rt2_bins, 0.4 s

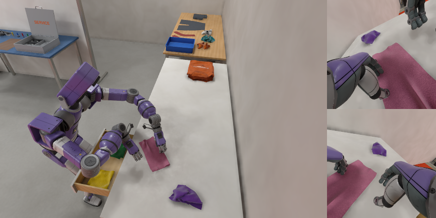R 514 -22 882, 19 17 -97, 76 -65 3, 40, tips 15 19 124, 21 75 125, 4 74 125, -13 75 122. L 623 102 828, 0 0 -100, -66 75 0, 46, tips 15 -16 124, 21 -78 125, 4 -77 125, -12 -78 122. Base. Camera 864 -721 1956, -19 73 -66, 96 27 2

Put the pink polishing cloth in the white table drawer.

0 128 128 128 128 128 128 149 128 128 128 128 128 128 128 128 128 128 128 128 130 129 123 128 128 128 133 128 128 128 128 128 128 128 128 128 128 128 128 128 128 128
